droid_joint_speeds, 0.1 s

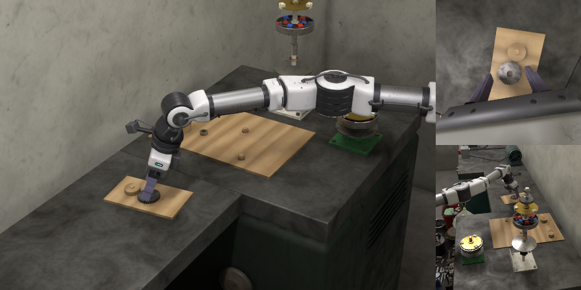R joints -3 93 -95 34 -91 69 19, 986 264 902, 35 12 -93, 32 -95 0, 69. Torso joints 616. Base. Camera 302 1465 1856, 33 -79 -52, -93 -37 -3

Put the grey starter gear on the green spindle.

[0.00, -0.03, -0.01, 0.00, -0.01, -0.03, 0.01, 0.37, 0.000, 0.000, 0.000, 0.00]
